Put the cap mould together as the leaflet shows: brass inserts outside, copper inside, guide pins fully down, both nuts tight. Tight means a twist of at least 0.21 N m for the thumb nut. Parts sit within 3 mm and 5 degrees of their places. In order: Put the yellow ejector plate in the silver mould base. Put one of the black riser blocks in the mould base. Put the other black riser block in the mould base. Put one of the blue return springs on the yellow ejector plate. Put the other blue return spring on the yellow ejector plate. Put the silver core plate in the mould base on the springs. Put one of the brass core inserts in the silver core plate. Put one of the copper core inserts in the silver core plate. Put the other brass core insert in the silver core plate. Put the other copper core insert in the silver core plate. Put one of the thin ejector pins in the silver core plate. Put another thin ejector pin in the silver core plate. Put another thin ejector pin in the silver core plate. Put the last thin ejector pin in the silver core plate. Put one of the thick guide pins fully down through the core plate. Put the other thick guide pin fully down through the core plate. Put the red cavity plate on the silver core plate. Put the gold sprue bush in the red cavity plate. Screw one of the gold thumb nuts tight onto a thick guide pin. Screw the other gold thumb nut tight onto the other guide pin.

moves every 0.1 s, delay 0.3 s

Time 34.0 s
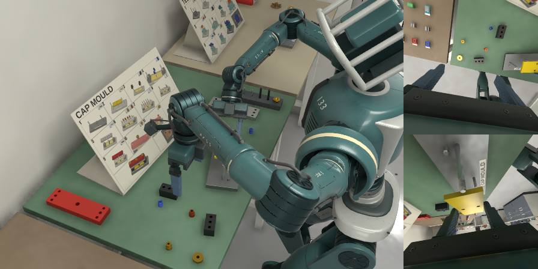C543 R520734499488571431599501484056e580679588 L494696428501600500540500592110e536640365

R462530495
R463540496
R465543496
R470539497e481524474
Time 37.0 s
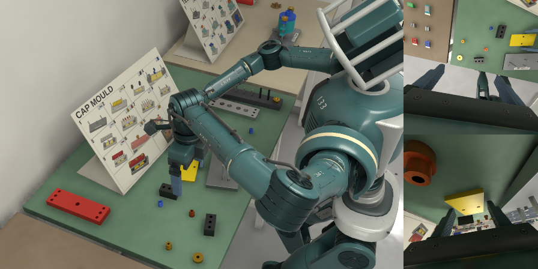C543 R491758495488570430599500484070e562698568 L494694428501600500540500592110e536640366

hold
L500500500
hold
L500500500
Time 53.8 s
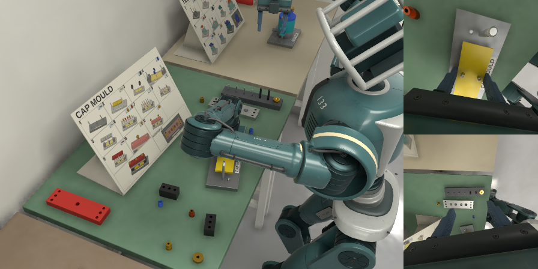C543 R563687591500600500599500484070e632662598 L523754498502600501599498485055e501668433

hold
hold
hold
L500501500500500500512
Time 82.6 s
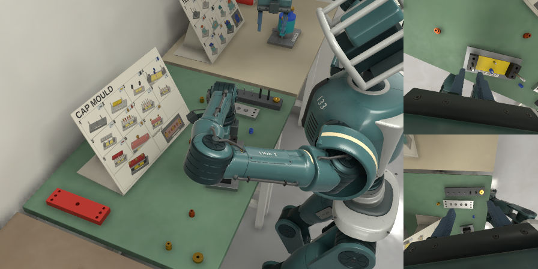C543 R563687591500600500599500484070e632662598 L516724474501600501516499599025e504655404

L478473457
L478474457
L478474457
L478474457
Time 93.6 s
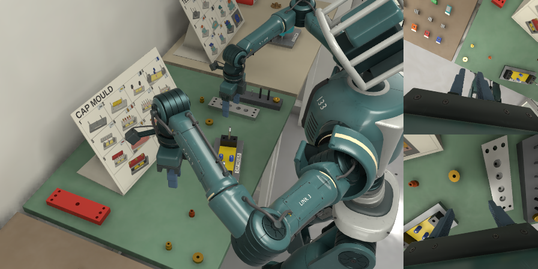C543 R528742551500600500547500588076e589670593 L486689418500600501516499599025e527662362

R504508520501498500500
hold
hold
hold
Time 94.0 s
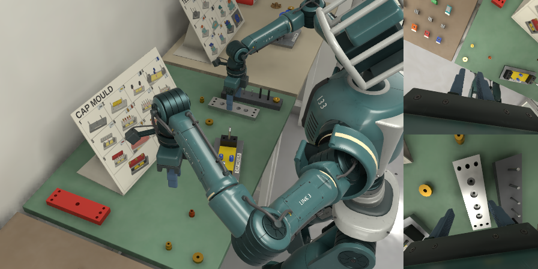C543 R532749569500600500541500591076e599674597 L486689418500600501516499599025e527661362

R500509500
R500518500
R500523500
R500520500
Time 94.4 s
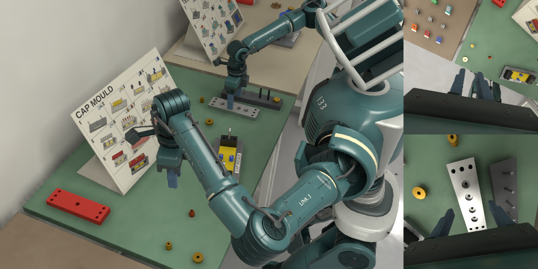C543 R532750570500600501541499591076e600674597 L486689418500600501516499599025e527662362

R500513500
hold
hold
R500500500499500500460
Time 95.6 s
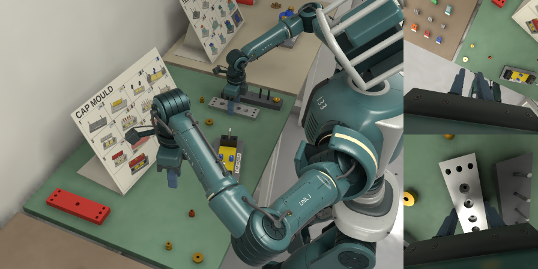C543 R532759571500600500541500591056e598678597 L486689418500600501516499599025e527662362

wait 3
R499493495500503500500
R498486488500506500500
R496477476500512500500
R495470467500517500500
R494466459500520500500
R493466456500522500500e477482488
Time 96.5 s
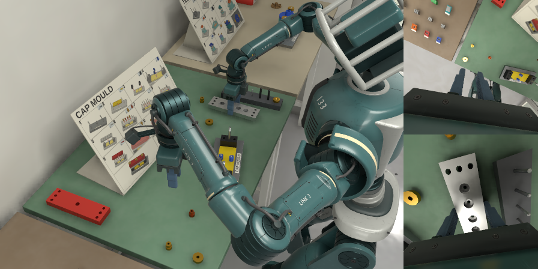C543 R532757568500600500545500590056e598677597 L486689418500600501516499599025e527662362

R494467456500523500500e476481486
R494467456500524500500e476480484
R494470453500525500500
R493475451500527500500
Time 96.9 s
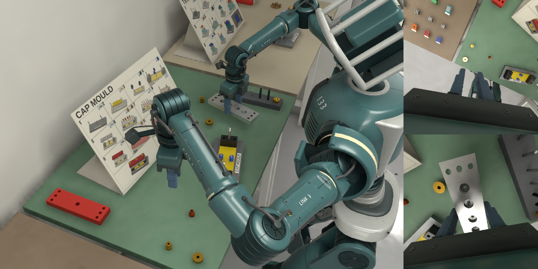C543 R529744553500600500567500574056e590671594 L486689418500600501516499599025e527662362

R492483448500527500500
R492490446499527500500
R492495445499528501500
R493497447500528500500e469491464
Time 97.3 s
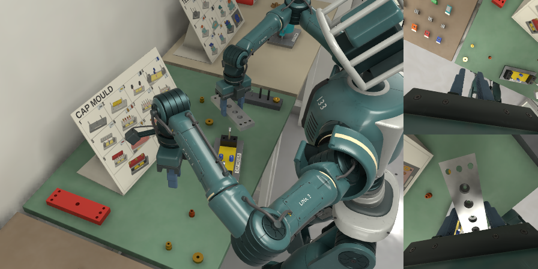C543 R527733533500600501589500545056e579664586 L486689418500600501516499599025e527662362

R494498452500525500500e473491464
R494498460500521501500
R496502474500514501500
R498505486499508500500
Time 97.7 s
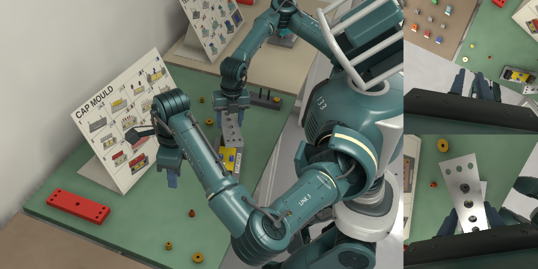C543 R524730511500600500600500507056e565661572 L486689418500600501516499599025e527662362

R500505494499504500500
hold
hold
hold
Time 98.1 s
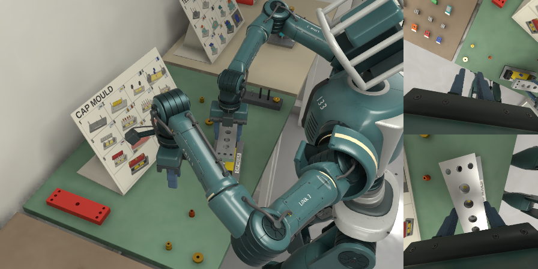C543 R522731499500600500599500485056e559660563 L486689418500600501516499599025e527662362

R500503501
R500507501
R500508500
R500506500
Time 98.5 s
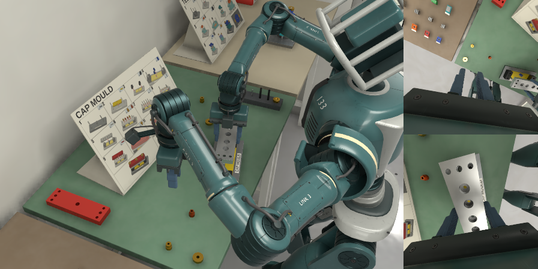C543 R522732498500600500599500483056e558660562 L486689418500600501516499599025e527662362

hold
hold
hold
hold
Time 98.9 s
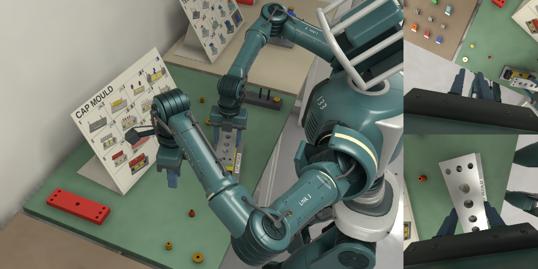C543 R522735498500600500599500483056e558662562 L486689418500600501516499599025e527662362

R500506500
R500514500
R500520499
R500519500
R500515500
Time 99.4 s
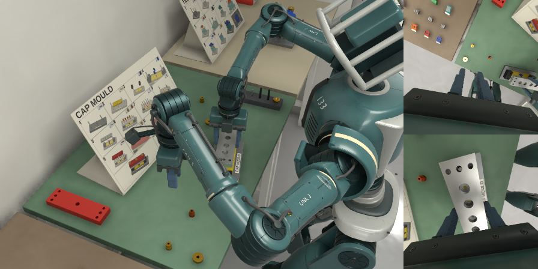C543 R522737498500600500599500483056e558663562 L486689418500600501516499599025e527662362

R500511500
R500508500
R500506500
R500503500
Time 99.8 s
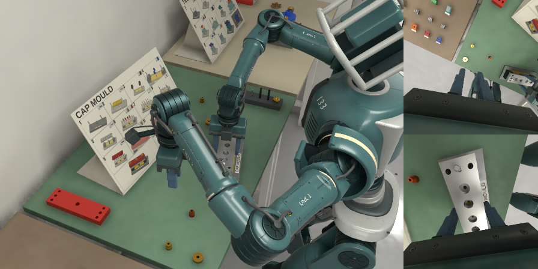C543 R521745498500600500599500484056e556667562 L486689418500600501516499599025e527662362

hold
hold
R500501500500500500512
hold
hold
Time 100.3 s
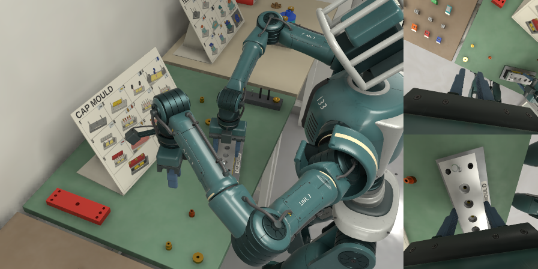C543 R521747498500600500599500484056e556669562 L486689418500600501516499599025e527662362

hold
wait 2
R500488501
R499475504500500500466
R496467514
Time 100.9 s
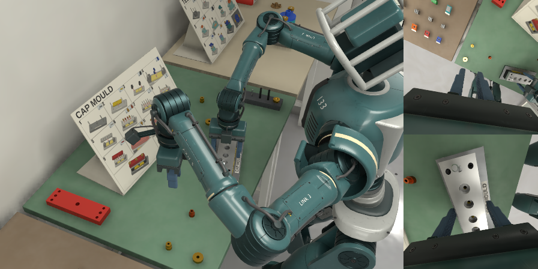C543 R521747498499600500599500484068e556669562 L486689418500600501516499599025e527662362

R494467525
R491471538
R489478545
R488487551e522495525
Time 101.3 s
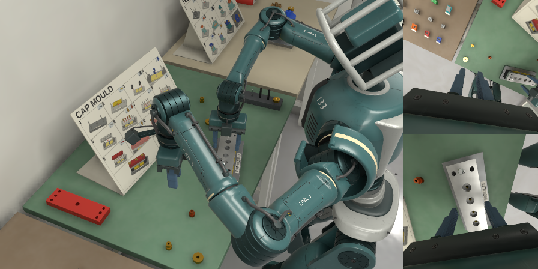C543 R521739500499600500599501484055e558665564 L486689418500600501516499599025e527662362

R488497553
R487506553
R487512553
R488515552
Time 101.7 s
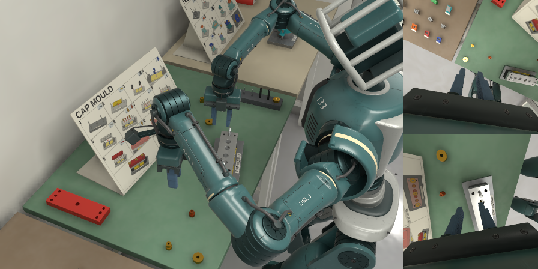C543 R517729518499600500599500484034e567661574 L486689418500600501516499599025e527662362

R488515552
R488515552
R488516552
R488516552
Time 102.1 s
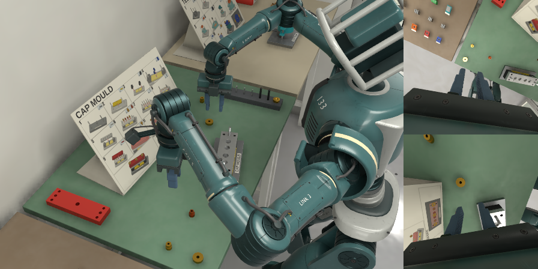C543 R512733540500600500599500484034e574665582 L486689418500600501516499599025e527662362

R488515552
R488515552e500509501
R489514547
R492515533
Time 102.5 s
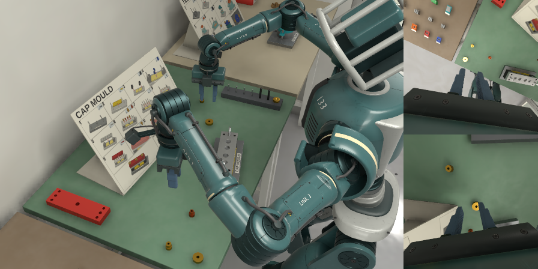C543 R507740562500600499599500484034e578670586 L486689418500600501516499599025e527662362

R495514520501500500500
R497509508
hold
hold
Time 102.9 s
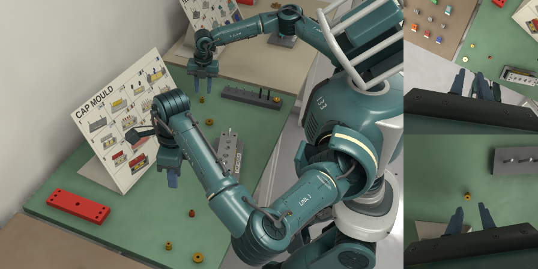C543 R503746581500600499599500483034e577675586 L486689418500600501516499599025e527662362

hold
R500509500
R501518500
R501522500
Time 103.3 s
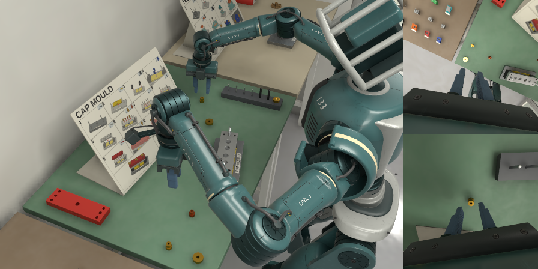C543 R502748583500600500599500484034e576676585 L486689418500600501516499599025e527662362

R500518500
R500511500
hold
hold
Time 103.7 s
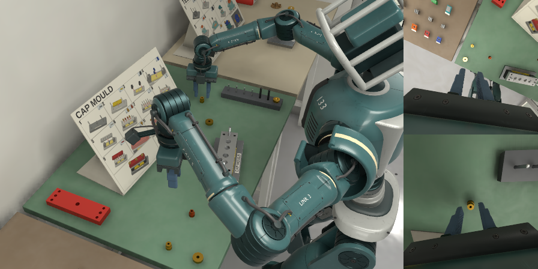C543 R502754583500600500599500484034e575679585 L486689418500600501516499599025e527662362

R500500500500500500466
hold
hold
hold
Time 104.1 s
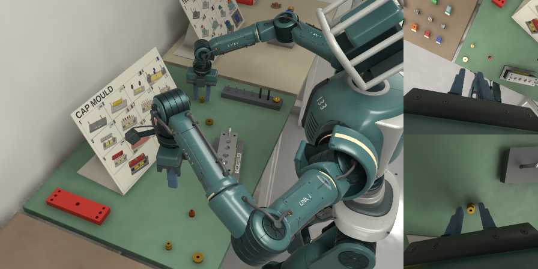C543 R502757583500600500599500484034e575681585 L486689418500600501516499599025e527662362

hold
hold
hold
hold
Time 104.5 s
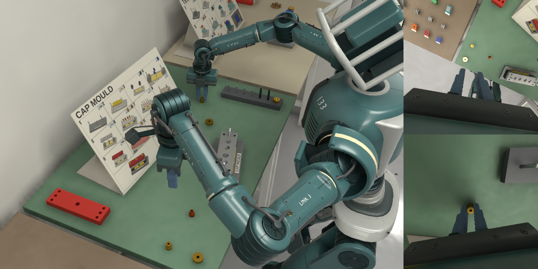C543 R502757583500600500599500484014e575681585 L486689418500600501516499599025e527662362

R501494493
R503488485
R505483471500500499500
R508482459
R509482449499500498500
R510483447499500498500
R510484444499500498500e491485491
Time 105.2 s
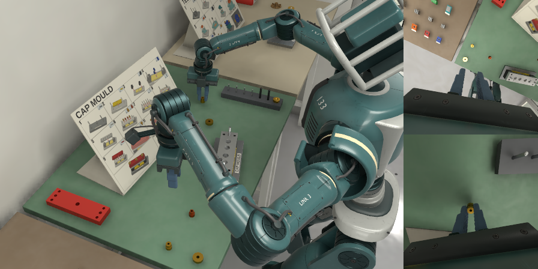C543 R503753577500600500599500483014e576678585 L486689418500600501516499599025e527662362

R511486444500500498500
R510486445500500498500
R510486445499500498500
R511487445499500498500
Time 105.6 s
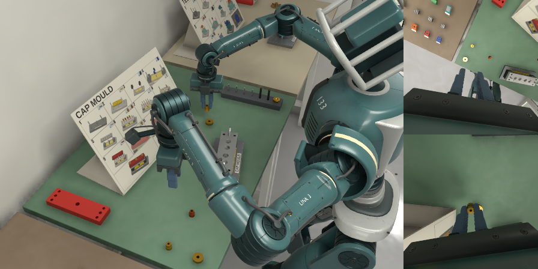C543 R507746555502600500599498484014e574672583 L486689418500600501516499599025e527662362

R511488444499500498500
R510490444500500498500
R510493444500500498500
R511497444499500498500e480494470
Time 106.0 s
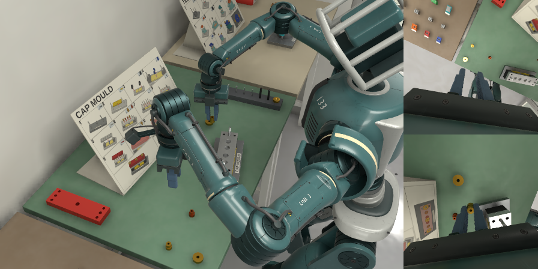C543 R511740532505600500598495483014e568668577 L486689418500600501516499599025e527662362

R511498445499500498500e480496467
R510499445
R509500450499500499500
R507503463499500499500
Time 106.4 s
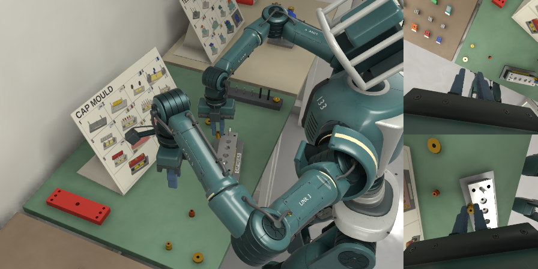C543 R516737509508600499598492483014e559666566 L486689418500600501516499599025e527662362

R504506479
R501505491
hold
hold
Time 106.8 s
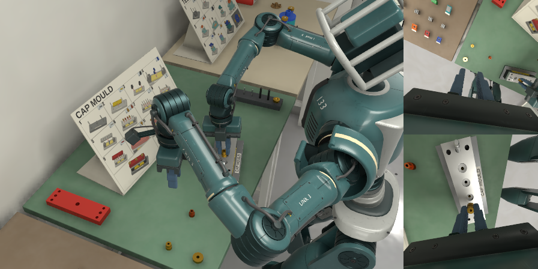C543 R520737489510600499598490484014e552666553 L486689418500600501516499599025e527662362

hold
R500503500
R500506500
R500506500
R500504501
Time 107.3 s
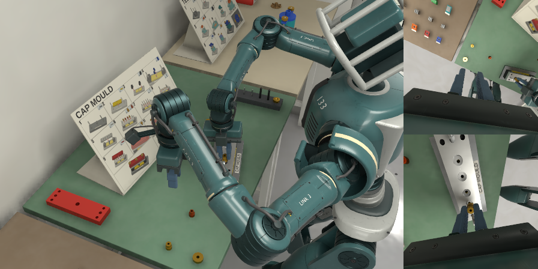C543 R520739486510599498598490484014e551667551 L486689418500600501516499599025e527662362

R499502501
hold
R498501500
hold
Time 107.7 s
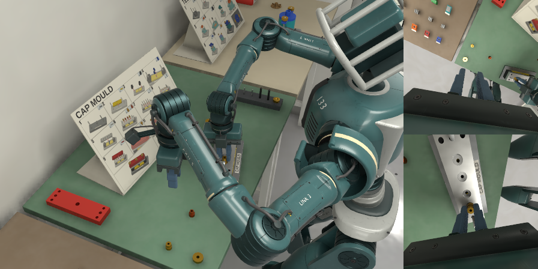C543 R520741486510599499598490484014e551668551 L486689418500600501516499599025e527662362

R499502500
hold
R500501500501500503500
R500501500501500505500
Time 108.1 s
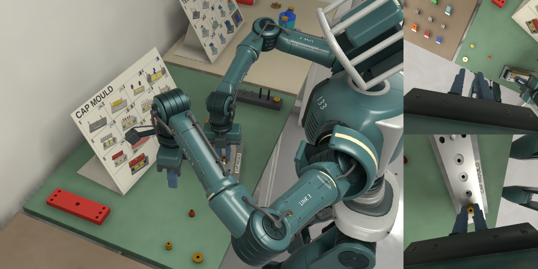C543 R519741486510599499598490484014e551668551 L486689418500600501516499599025e527662362

R500501500
hold
R500500500500500501500
hold
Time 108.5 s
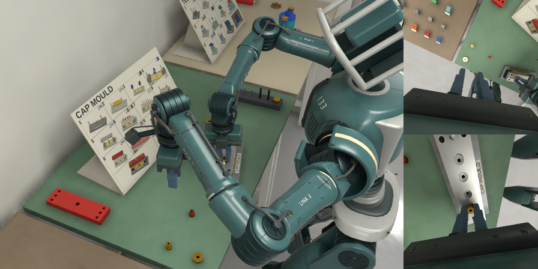C543 R519742486507600499598493484014e551668551 L486689418500600501516499599025e527662362

hold
R500501500500500502500
R501503500501500505500
R501505500
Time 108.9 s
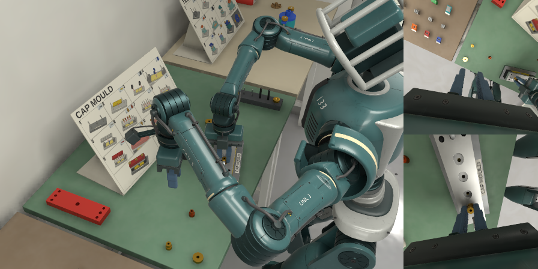C543 R519742486505600499599495484014e551667551 L486689418500600501516499599025e527662362

R501505500
R500503500500500500500
R500501500
hold
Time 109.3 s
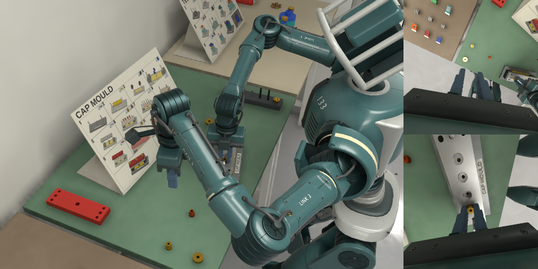C543 R520743486500600501599500484014e551667551 L486689418500600501516499599025e527662362

hold
R500501500500500500511
hold
hold
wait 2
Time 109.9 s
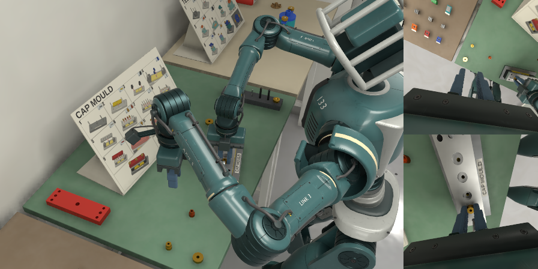C543 R520743486500600501599500483017e551667551 L486689418500600501516499599025e527662362

hold
R499491502
R496483505500500500507
R490484514
R484492523
